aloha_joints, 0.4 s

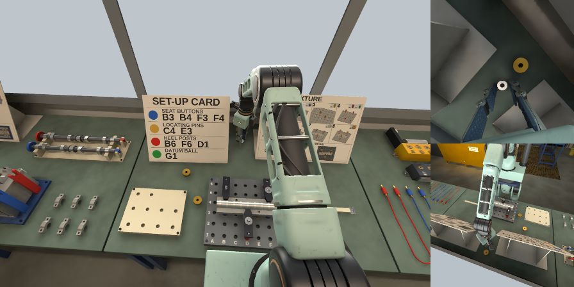R joints -5 70 -1 63 1 46 -55, 657 49 22, 1 -1 -100, 86 -50 1, 33. Torso joints 454. Base. Camera -5 139 785, 63 4 -77, 6 -100 0
[-0.088, 1.228, -0.014, 1.103, 0.009, 0.806, -0.965, 0.24, 0.454, 0.000, 0.000, 0.000]

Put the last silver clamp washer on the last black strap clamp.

[-0.088, 1.232, -0.014, 1.101, 0.009, 0.804, -0.965, 0.15, 0.454, 0.000, 0.000, 0.000]
